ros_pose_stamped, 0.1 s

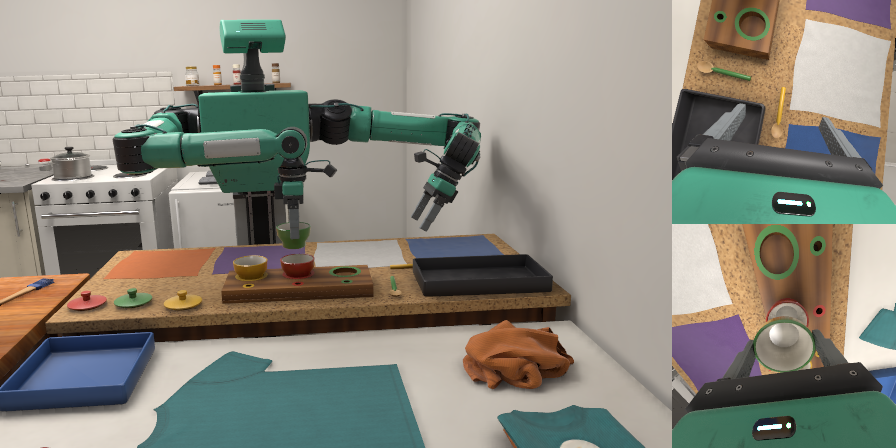R 549 75 144, 0 -1 -100, 100 -10 1, 81. L 492 407 130, -4 -50 -86, -100 10 -1, 110. Base. Camera 1919 -21 503, -96 14 -25, 15 99 -3
right_pose: {position: {x: 0.5489, y: 0.0754, z: 0.1440}, orientation: {x: 0.740, y: 0.672, z: -0.002, w: 0.005}}
right_gripper: {position: 0.0815}
left_pose: {position: {x: 0.4923, y: 0.4071, z: 0.1296}, orientation: {x: 0.648, y: -0.715, z: 0.179, w: 0.191}}
left_gripper: {position: 0.1100}
base: {forward: 0.0000, left: 0.0000, turn_left: 0.000}

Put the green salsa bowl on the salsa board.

right_pose: {position: {x: 0.5575, y: 0.1204, z: 0.1443}, orientation: {x: 0.740, y: 0.673, z: 0.001, w: 0.006}}
right_gripper: {position: 0.0768}
left_pose: {position: {x: 0.4923, y: 0.4072, z: 0.1296}, orientation: {x: 0.648, y: -0.715, z: 0.179, w: 0.191}}
base: {forward: 0.0002, left: -0.0003, turn_left: 0.000}
